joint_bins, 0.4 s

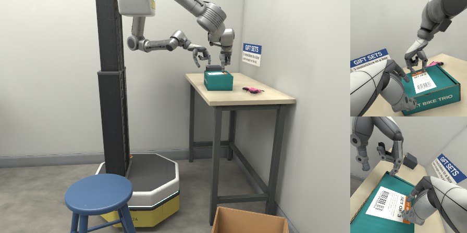R joints 52 23 -81 93 49 -42 8, 538 101 890, 1 0 -100, 22 97 0, 12, tips 15 30 134, 16 71 135, 7 47 78, -11 44 70. L joints -17 25 -41 125 -27 -51 66, 424 147 920, 28 -28 -92, -96 -15 -25, 31, tips 13 -18 134, 16 -84 136, 7 -47 80, -11 -43 71. Torso joints 896. Base. Camera 214 -1589 1129, 2 95 -30, 100 -2 0

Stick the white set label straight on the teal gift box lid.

117 129 122 140 106 126 144 35 128 127 129 128 129 128 128 128 130 128 127 129 117 170 151 155 159 134 132 83 128 128 128 128 128 128 128 128 128 128 128 128 128 128 128 128
